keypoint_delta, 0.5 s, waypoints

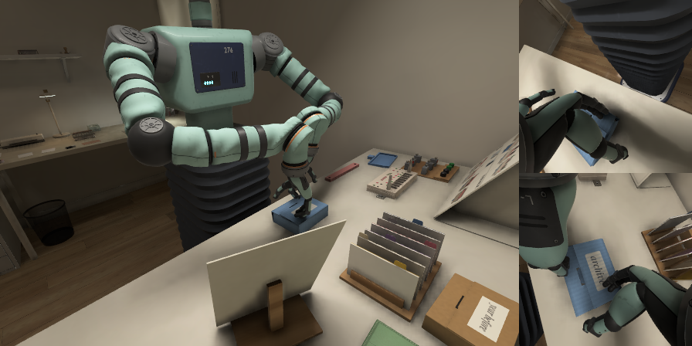R 57 352 568, -52 80 31, 76 59 -26, 60, tips 12 3 104, 18 76 105, 3 76 105. L 123 360 675, 41 90 18, 81 -44 39, 60, tips 13 -3 104, 18 -75 106, 3 -76 105. Base. Camera 422, -2 41 91, 100 6 0

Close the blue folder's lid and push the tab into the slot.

R501493499495497501502503499t500500500i500502499m500500500 L501506501506495501499502499t500499500i500494500m500500500 B500500500
